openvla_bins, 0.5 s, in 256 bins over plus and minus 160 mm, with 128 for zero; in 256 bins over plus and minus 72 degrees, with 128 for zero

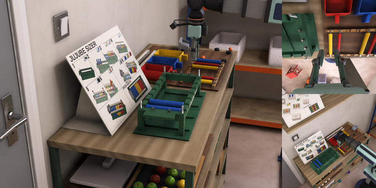R 221 -159 1677, 1 92 40, 30 -39 87, 32. Base. Camera 1526, -1 -91 -41

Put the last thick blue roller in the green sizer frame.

162 110 212 127 129 129 84 128 128 128
